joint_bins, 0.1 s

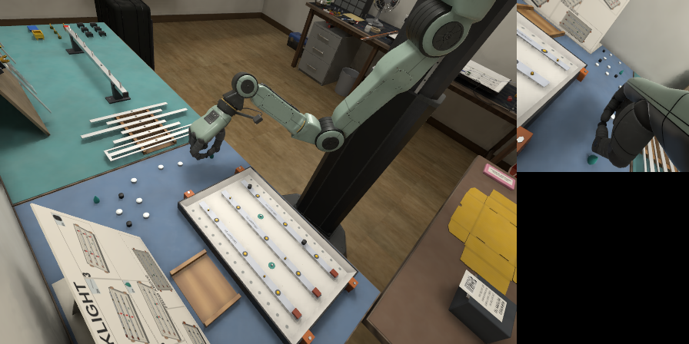R joints 50 13 103 26 -85 -38, 505 -340 840, 5 -1 -100, 99 -12 5, 1, tips 23 40 129, 24 68 131, 8 52 83, -13 49 74. Torso joints 622. Base. Camera 975 104 1469, -63 -32 -70, -63 74 23

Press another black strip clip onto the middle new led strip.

119 122 137 123 129 136 0 128 128 128 128 128 128 128 128 128 128 128 128 128 128 128 128
